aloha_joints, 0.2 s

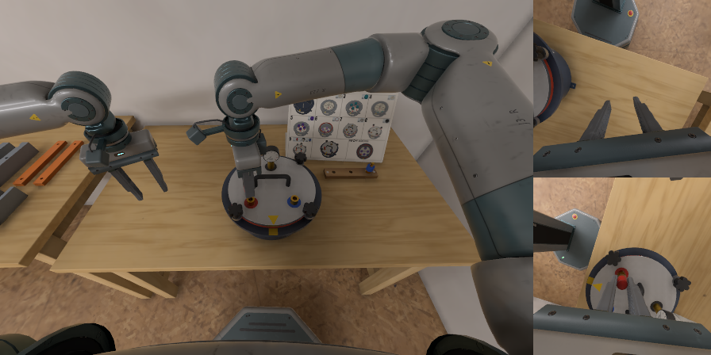R joints 102 9 -93 114 -80 85 -1, 445 58 199, 0 0 -100, 97 26 0, 23. L joints 102 66 -96 132 -83 90 -85, 444 322 182, 0 -1 -100, -48 88 0, 52. Torso joints 644. Base. Camera 133 4 605, 65 1 -76, 2 -100 0
[1.775, 1.144, -1.677, 2.301, -1.456, 1.570, -1.492, 0.41, 1.777, 0.163, -1.616, 1.988, -1.392, 1.482, -0.018, 0.18, 0.644, 0.000, 0.000, 0.000]

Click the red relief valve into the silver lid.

[1.775, 1.144, -1.676, 2.301, -1.456, 1.570, -1.492, 0.41, 1.773, 0.166, -1.619, 1.993, -1.397, 1.480, -0.016, 0.00, 0.644, 0.000, 0.000, 0.000]
